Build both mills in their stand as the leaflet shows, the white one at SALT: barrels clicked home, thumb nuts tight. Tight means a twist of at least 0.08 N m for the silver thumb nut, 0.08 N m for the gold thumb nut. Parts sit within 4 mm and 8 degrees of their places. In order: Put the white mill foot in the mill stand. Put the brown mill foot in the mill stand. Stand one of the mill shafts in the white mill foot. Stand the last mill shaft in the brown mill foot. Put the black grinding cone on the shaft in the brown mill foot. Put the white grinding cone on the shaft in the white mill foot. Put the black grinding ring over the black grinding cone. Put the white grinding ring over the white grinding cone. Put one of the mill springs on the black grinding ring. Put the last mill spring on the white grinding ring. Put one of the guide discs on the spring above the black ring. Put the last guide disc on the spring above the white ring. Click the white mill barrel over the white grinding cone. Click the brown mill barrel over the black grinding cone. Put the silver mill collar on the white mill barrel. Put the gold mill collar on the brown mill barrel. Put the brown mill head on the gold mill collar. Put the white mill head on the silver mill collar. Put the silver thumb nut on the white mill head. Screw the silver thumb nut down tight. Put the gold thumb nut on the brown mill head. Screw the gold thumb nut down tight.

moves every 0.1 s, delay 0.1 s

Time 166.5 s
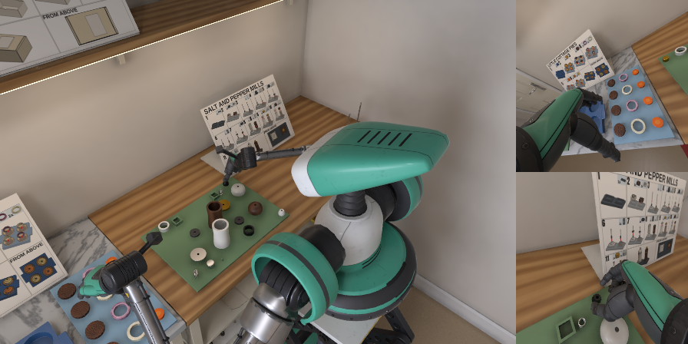C541 R464740527456590500501500600023t515521624i515573626m506544574r490540566l478539559e570698512 L412696368499600500588501453096t515512623i521394624m504394625r487393622l472396602e470713316

R505501505500482500500
R505500504500481501500
R504501504500482500500e518493505
R504501504499483500500
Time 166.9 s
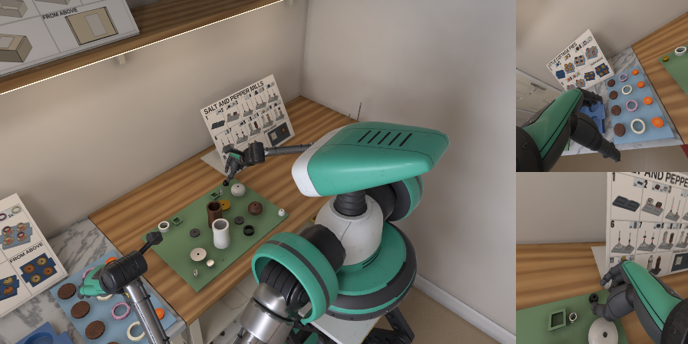C541 R466741528458590490476500597023t515521624i515573626m506544574r490540566l478539559e578697514 L412696368499600500588501453096t515512623i521394624m504394625r487393622l472396602e470713316

R503501504499486500500
R502500503500490501500
hold
hold
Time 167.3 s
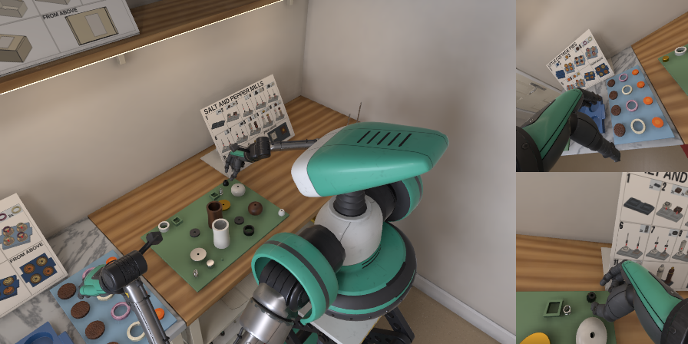C541 R467741529461590481457500590023t515521624i515573626m506544574r490540566l478539559e583695515 L412696368499600500588501453096t515512623i521394624m504394625r487393622l472396602e469713316

hold
hold
hold
R497507498
R493514497500499499500
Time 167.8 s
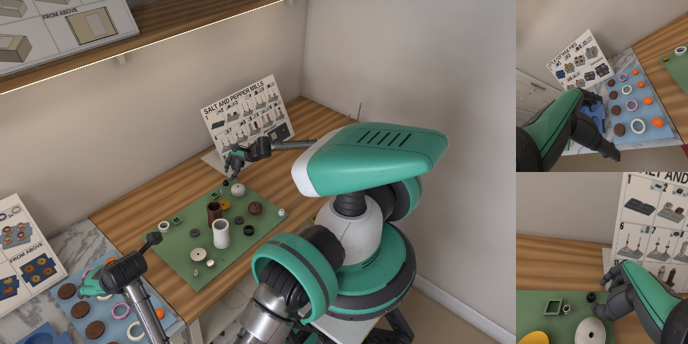C541 R467741529460590481456500590023t515521624i515573626m506544574r490540566l478539559e583695515 L412696368499600500588501453096t515512623i521394624m504394625r487393622l472396602e469713316

R491516497
R493514499
R496513499
R499510500
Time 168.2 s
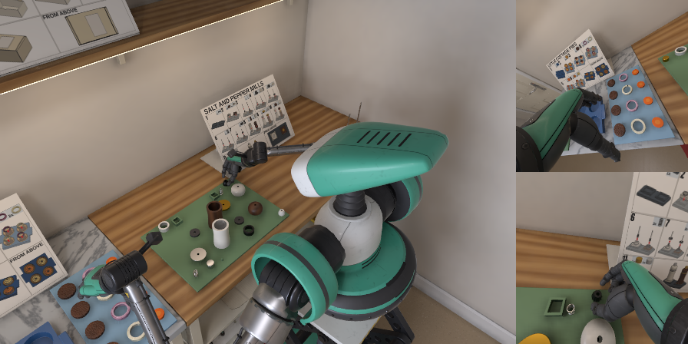C541 R464747528461590480455500589023t515521624i515573626m506544574r490540566l478539559e580698514 L412696368499600500588501453096t515512623i521394624m504394625r487393622l472396602e469713316

R500505500
hold
hold
hold
R500500500
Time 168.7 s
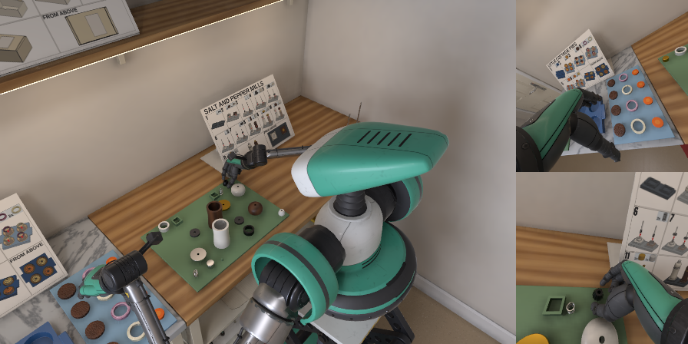C541 R464750528461590481455500589023t515521624i515573626m506544574r490540566l478539559e579699513 L412696368499600500588501453096t515512623i521394624m504394625r487393622l472396602e469713316

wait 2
Rt500506500i500494500
hold
Rt500506500i500493500
Rt500505500i500493500
Rt500504500i501493500
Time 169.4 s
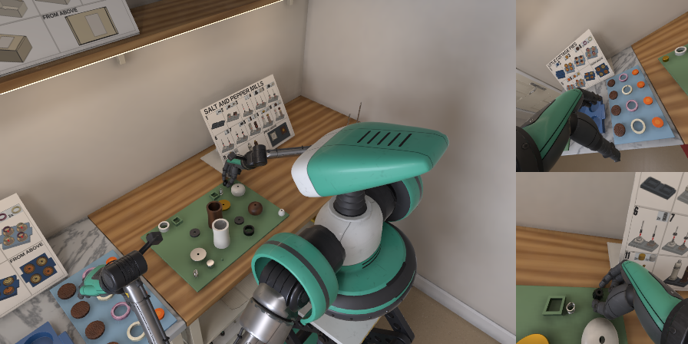C541 R464750528461590480455500589014t515526625i515567626m506543574r490540566l478539559e579699513 L412696368499600500588501453096t515512623i521394624m504394625r487393622l472396602e469713316

Rt500505500
Rt501509498i502489497m500500499r500500499
Rt502519494i503480493m500500497r500500497l501500498
Rt503527489i505473488
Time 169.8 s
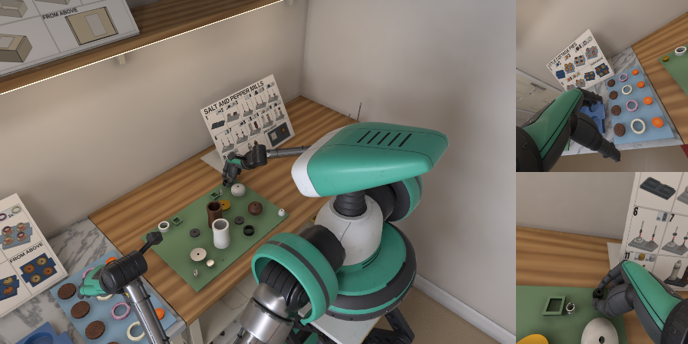C541 R464750528461590481455500589010t515528625i516564626m506544574r490540566l478539559e579699513 L412696368499600500588501453096t515512623i521394624m504394625r487393622l472396602e469713316

Rm500500497r500500497l501501497
Rt502520492i504481491m500500497r500500497
Rm500500497r500500497l500500498
R500498500t499492503i499509504m500500504r500500504l500499503
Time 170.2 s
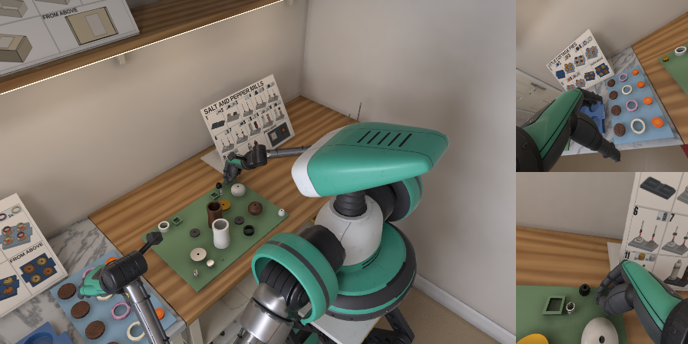C541 R464750528461590480455500589000t516541621i517550621m507544569r490540562l479540556e579699513 L412696368499600500588501453096t515512623i521394624m504394625r487393622l472396602e469713316

R500495500t499497503i499507504l500499504
R500491500t499498503i499504503
R500486500t500503501i500499501
R500482500t500505500i500496500
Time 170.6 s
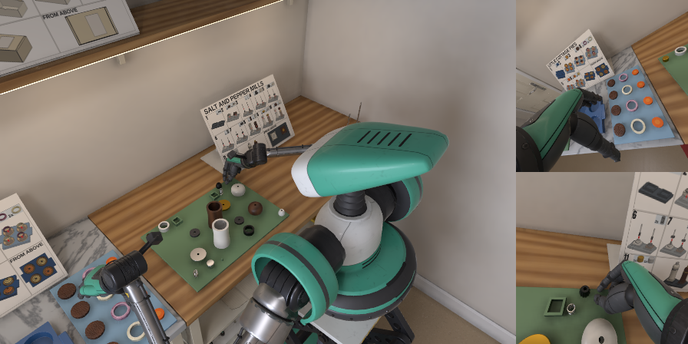C541 R464748528461590481455500589000t515537624i516556625m507544574r490540566l479539559e579699513 L412696368499600500588501453096t515512623i521394624m504394625r487393622l472396602e469713316

R501478500t500505500i501495500e501489503
R501482500t500505498i501495498
R500490500t501515495i503484494m500500498r500500497l500501498
Rt502525489i504475488m500500497l501500497
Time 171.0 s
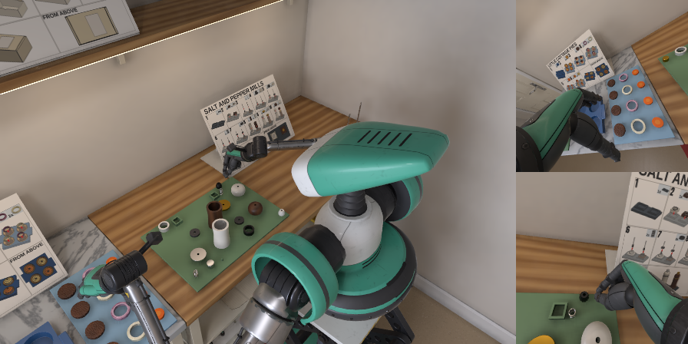C541 R464740528461590481455500589000t515541624i517552625m507544574r490540566l479539560e580695515 L412696368499600500588501453096t515512623i521394624m504394625r487393622l472396602e470713316

Rt503526488i505474487m500500497r500500497l501500497
Rm500500497r500500497l501500497
Rt504521490i504479489l500501499
Rt503504497i501495497m500500501r500500501l500500501
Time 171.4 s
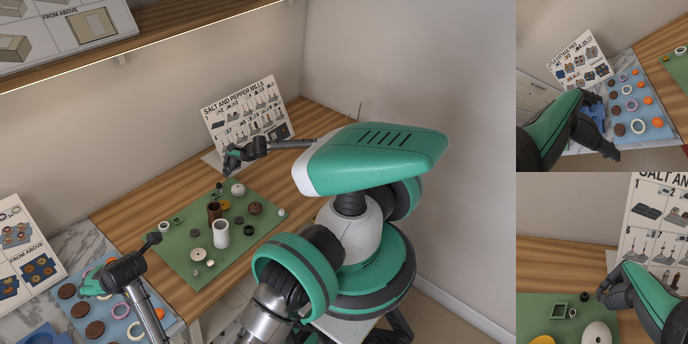C541 R464740528461590481455500589000t513543624i517551625m507544570r491540562l479539556e580695515 L412696368499600500588501453096t515512623i521394624m504394625r487393622l472396602e470713316

Rt502484501i499517501m500500504r499500503
Rt501477501i498521500m500500505r499501503l500499503
Rt500480501r500500502
Ri499510500r500500502
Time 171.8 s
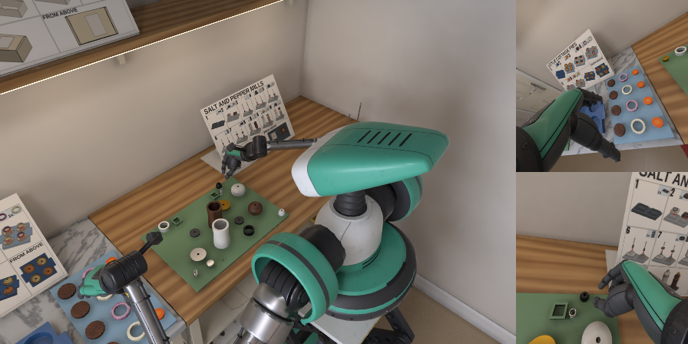C541 R464740528461590481455500589014t515526624i515567625m507544574r490541564l479539558e580695515 L412696368499600500588501453096t515512623i521394624m504394625r487393622l472396602e470713316

Rl500500501
Ri500501500
hold
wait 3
R493507496500503500500t500501500i500499500
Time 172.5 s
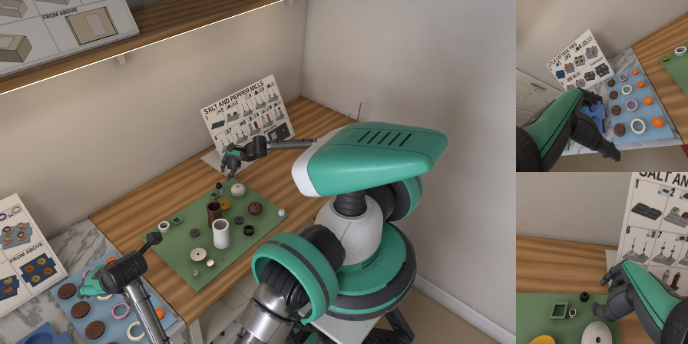C541 R464740528461590481455500589023t515520624i515573625m507544575r490540566l479539559e580695515 L412696368499600500588501453096t515512623i521394624m504394625r487393622l472396602e470713316

R486514492499505501500t501509499i501492499m500500499r500500499l500500499
R484518490t500502500i500498500r500500501l500501500
R487518492500502500500t500505499i500495499r500499500
R492516496t501515496i502485496m500500498r500500498l501501498
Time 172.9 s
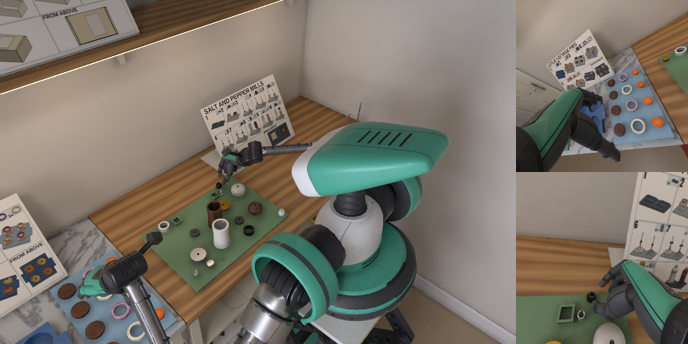C541 R459745526460590481459501591016t515525624i516568625m507544574r490540566l478539559e575698513 L412696368499600500588501453096t515512623i521394624m504394625r487393622l472396602e470713316

R497514498t500501500i500498500m499500500r500500499l501500500
R500508499t501507499i501493499m500500499r500501498l500500499
Rt499492502i498509502m500500502r500500501l500499501
Rt499492502i498508502
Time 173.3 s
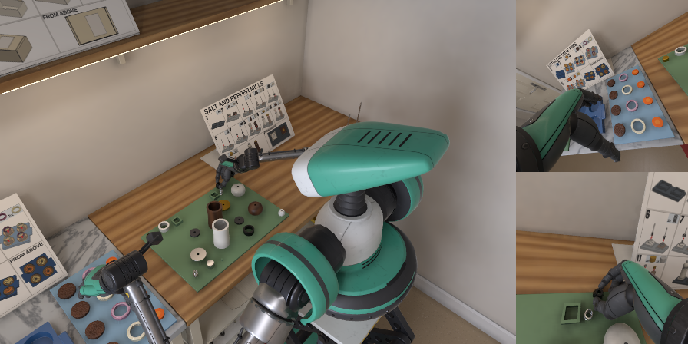C541 R457750524460590482460500592009t515530623i516564624m506544573r490540565l479540558e572700512 L413696368499600500588501453096t515512623i521394624m504394625r487393622l472396602e470713316

Rt499491502i498509502
Rt500495501i500502500r500500501l500500501
Ri500498499
Rt499497500
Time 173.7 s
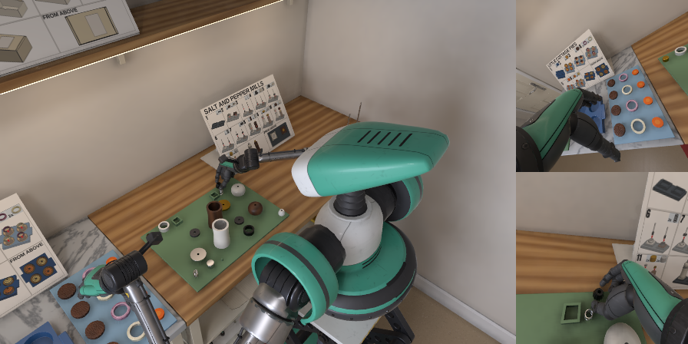C541 R457750524460590482460500592018t516523625i515570626m506544575r490540566l478539560e572700512 L412696368499600500588501453096t515512623i521394624m504394625r487393622l472396602e470713316

Rt499498500i500499500
hold
R499501500
Rt498499500
R499502500
hold
hold
Rt499500501
hold
Rt499501500
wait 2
Rt500507500i500494500
Rt500506500
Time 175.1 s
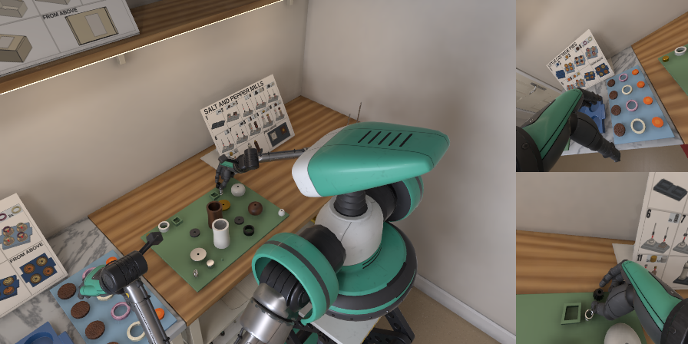C541 R457750524460590482460501592018t515523625i515570626m506544575r490540566l478539560e572700511 L413696368499600500588501453096t515512623i521394624m504394625r487393622l472396602e470713316

Rt500507500i500494500
Rt500507500i501494500
R500502501i501494500
Rt499505499i500496499m500500499
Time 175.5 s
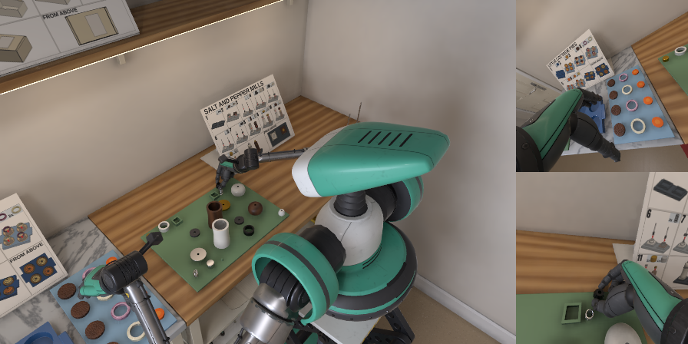C541 R457750524460590482460501592011t516527625i515564626m506544575r490540566l478539560e572701511 L413696368499600500588501453096t515512623i521394624m504394625r487393622l472396602e470713316

Rt499507497i501493497m500500497r500500497l501500498
hold
Rt499511497i501491498m500500497r500500497l501500497
Rt499511498i501492499m500500497r500500497
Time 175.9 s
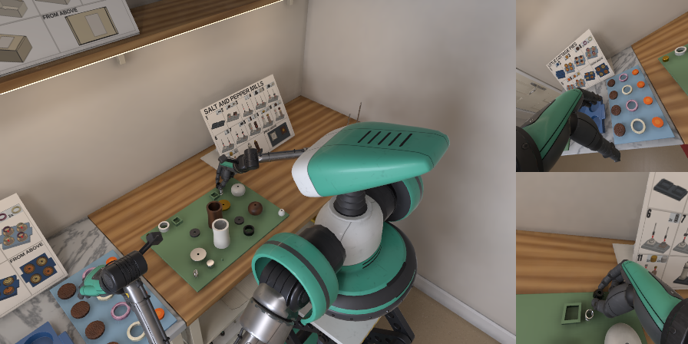C541 R457750524460590482460501592010t516527625i515562625m507544572r490540564l479539558e572701511 L412696368499600500588501453096t515512623i521394624m504394625r487393622l472396602e470713316

Rm500500497r500500497l500500497
hold
Rm500500497r500501498l500501498
hold
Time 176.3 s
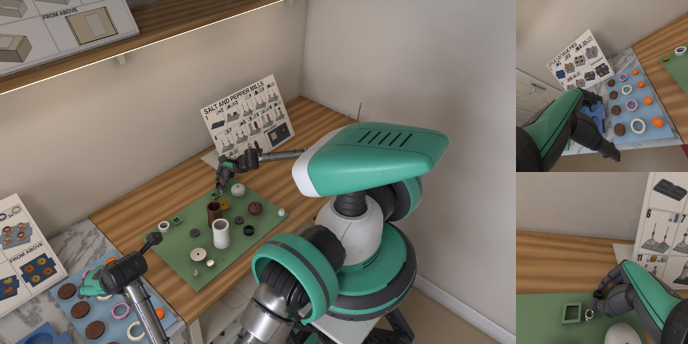C541 R457750524460590482460500592010t516528625i515562626m507544568r490540560l479539555e572701511 L413696368499600500588501453096t515512623i521394624m504394625r487393622l472396602e470713316

hold
R500500501r500501499l500501499
R500497501
R500495501
R500494500t500508498i501493498
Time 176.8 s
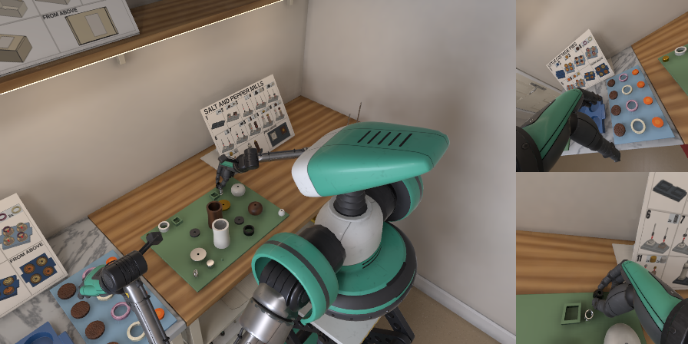C541 R457750524460590482460501592009t515529625i515562626m507544567r490541559l478541553e572700511 L412696368499600500588501453096t515512623i521394624m504394625r487393622l472396602e470713316

R500495500i501493498m500500501r500500501l500500501
Rt501506499
hold
hold
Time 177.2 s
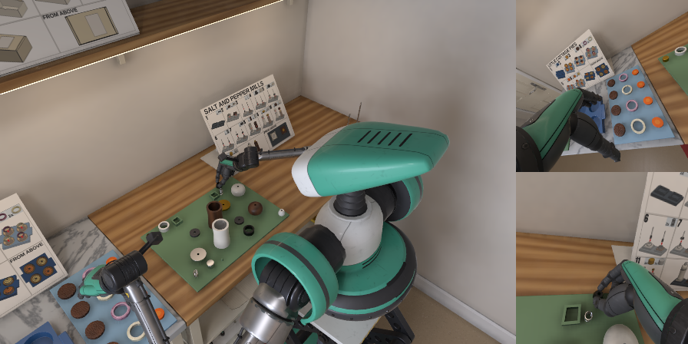C541 R457748525460590482460500592005t515531624i516560626m507544567r490541560l478541554e572700512 L412696368499600500588501453096t515512623i521394624m504394625r487393622l472396602e470713316

hold
R500499500
R500498500
hold
R500498500
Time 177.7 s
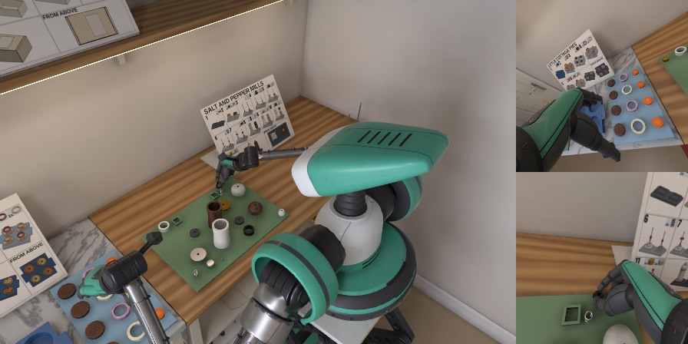C541 R457748525460590482460500592005t515532625i516559626m507544568r490541560l478541554e572700512 L412696368499600500588501453096t515512623i521394624m504394625r487393622l472396602e470713316

R500499500
hold
Rt502505499i500497499l501499501
hold
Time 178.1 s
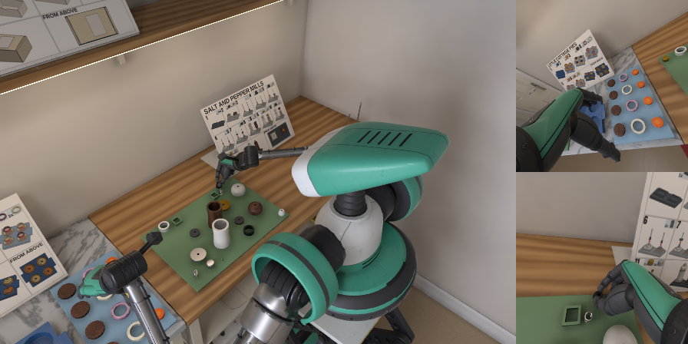C541 R457747525460590482460500592003t515533625i516558625m507544568r490541560l478541554e572700512 L412696368499600500588501453096t515512623i521394624m504394625r487393622l472396602e470713316

hold
Rt500502500i500498500
Rt499499500i500499500l500501500
Rt499498500i500501500
Rt499498500i500502500
Rt500497500i500503500
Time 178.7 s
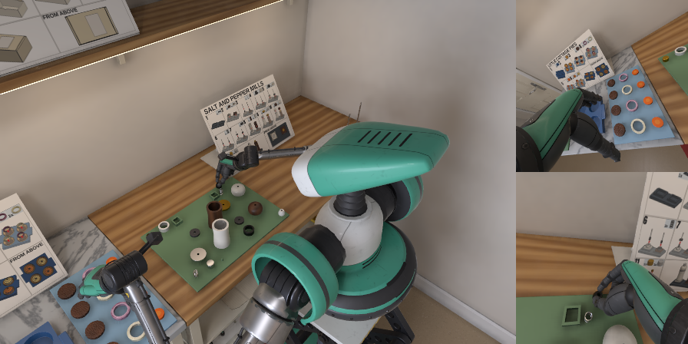C541 R457747525460590482460500592004t516532625i516559625m507544568r490541560l479541555e572700512 L412696368499600500588501453096t515512623i521394624m504394625r487393622l472396602e470713316

Rt500497500i500503500
Rt499494500i499507500m500500502r500500502l500499501
Rt499496500m500499504r500499503l500498503
Rm500499505r500499504
